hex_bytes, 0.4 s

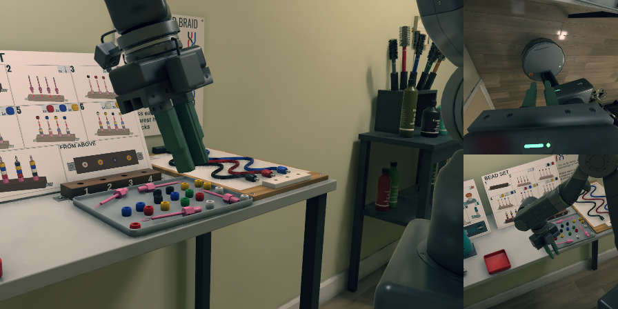R -44 113 517, 33 94 0, 55 -20 81, 16. Camera 272, 1 20 98, 100 -3 0

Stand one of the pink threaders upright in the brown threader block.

AB6B8B97A824614854D9F
